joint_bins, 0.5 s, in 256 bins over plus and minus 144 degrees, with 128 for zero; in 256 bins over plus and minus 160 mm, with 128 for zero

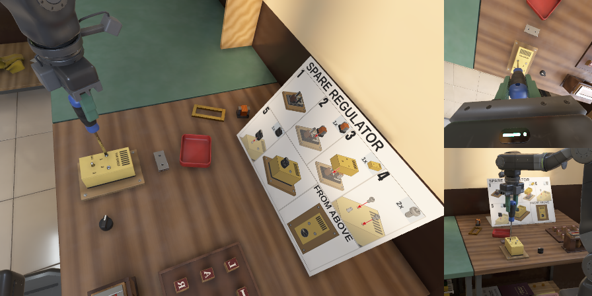R joints 46 20 75 0 85 -164, 333 -373 968, 0 0 -100, -88 -47 0, 32. Torso joints 274. Camera -70 -470 1363, 52 -27 -81, -30 -95 12

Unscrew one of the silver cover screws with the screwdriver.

128 128 127 128 129 134 52 128
